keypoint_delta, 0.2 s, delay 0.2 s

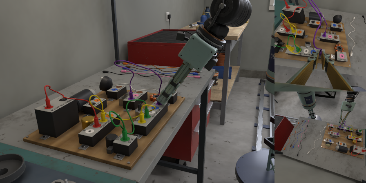R 80 321 811, -51 82 25, 43 0 90, 11. Base. Camera 397, -2 34 94, 100 5 0

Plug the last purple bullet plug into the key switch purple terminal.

R498499501499503488508502509 B500500500
